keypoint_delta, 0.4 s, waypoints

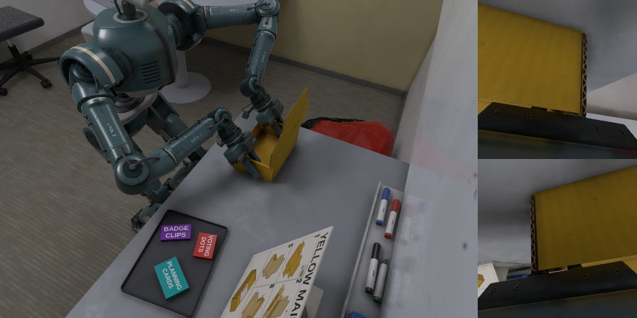R 81 751 669, 60 72 -35, 49 1 87, 26. L 185 753 852, 61 73 -31, 47 -2 88, 26. Base. Camera 1531, 2 72 69, 100 -3 0

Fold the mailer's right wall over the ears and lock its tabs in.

R489468498493512513491510514 L491469506489511504489510503 B500500500
